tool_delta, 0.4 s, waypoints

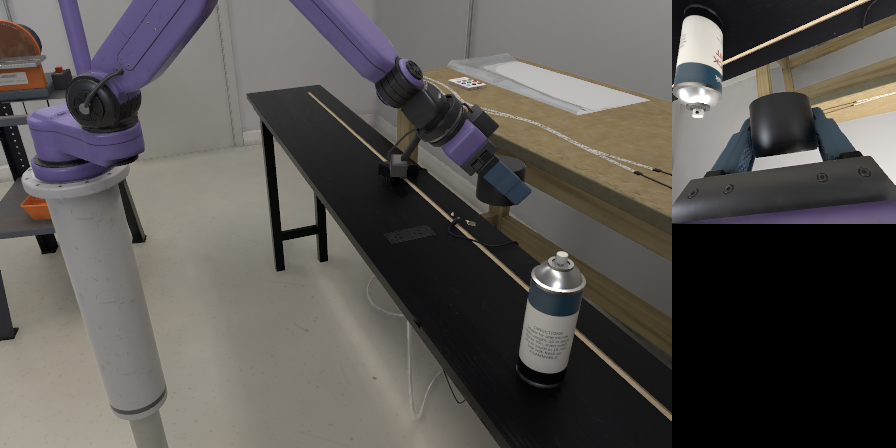R 232 341 730, 73 68 7, -9 0 100, 66. Camera 582, -2 48 88, 100 3 0

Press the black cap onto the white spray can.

R487408524499500499490
